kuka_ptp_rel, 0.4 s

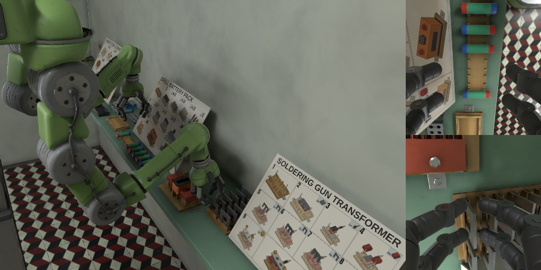R joints -6 -5 16 105 135 123 143, 498 -158 70, 29 0 -96, 96 0 29, 10, tips 19 -13 146, 18 13 146, -18 13 146, -18 -13 147. L joints 25 -15 67 66 107 162 81, 442 368 154, 0 0 -100, -100 1 0, 66, tips 18 41 146, 18 -41 146, -18 -41 146, -18 41 147. Torso joints 747. Base. Camera -44 -915 787, 49 74 -47, 85 -52 6

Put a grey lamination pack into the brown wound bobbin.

R: PTP_REL {A1 -0.21, A2 0.22, A3 -1.53, A4 -0.69, A5 1.79, A6 -3.53, A7 2.77}
R: GRIP(1.5)
R: SET_thumb({thumb_x 0.0, thumb_y 4.0, thumb_z 0.0})
R: SET_index({index_x 0.0, index_y -5.1, index_z 0.3})
R: SET_middle({middle_x 0.0, middle_y -3.7, middle_z 0.1})
R: SET_ring({ring_x 0.0, ring_y 6.4, ring_z -1.0})
L: PTP_REL {A1 0.06, A2 0.00, A3 0.05, A4 -0.04, A5 0.00, A6 0.01, A7 -0.06}
L: GRIP(66.5)
